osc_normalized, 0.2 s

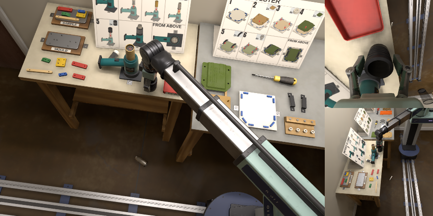R 609 -550 839, -1 0 -100, 23 97 0, 70. Base. Camera 566 11 1860, -2 -40 -92, -99 -12 7

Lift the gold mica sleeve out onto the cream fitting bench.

[0.000, 0.000, 0.095, -0.007, -0.016, -0.055, -0.46, 0.000, 0.000, 0.000]
